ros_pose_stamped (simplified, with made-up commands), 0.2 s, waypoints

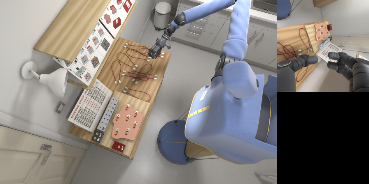R 570 -346 1200, 26 77 -58, 26 52 82, 26, tips 0 -25 158, 15 23 160, -15 23 160. Base. Camera 375 444 2438, 14 -35 -93, -93 -36 0
pose: {position: {x: 0.5702, y: -0.3458, z: 1.1996}, orientation: {x: 0.178, y: 0.869, z: 0.457, w: 0.059}}
gripper: {position: 0.0256}
thumb: {thumb_x: 0.0000, thumb_y: -0.0249, thumb_z: 0.1584}
index: {index_x: 0.0152, index_y: 0.0232, index_z: 0.1599}
middle: {middle_x: -0.0152, middle_y: 0.0232, middle_z: 0.1599}
base: {forward: 0.0000, left: 0.0000, turn_left: 0.000}

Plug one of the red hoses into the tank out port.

pose: {position: {x: 0.5607, y: -0.3421, z: 1.1828}, orientation: {x: 0.174, y: 0.835, z: 0.522, w: 0.023}}
thumb: {thumb_x: 0.0000, thumb_y: -0.0251, thumb_z: 0.1585}
index: {index_x: 0.0152, index_y: 0.0234, index_z: 0.1598}
middle: {middle_x: -0.0152, middle_y: 0.0234, middle_z: 0.1598}
base: {forward: 0.0001, left: 0.0000, turn_left: 0.000}
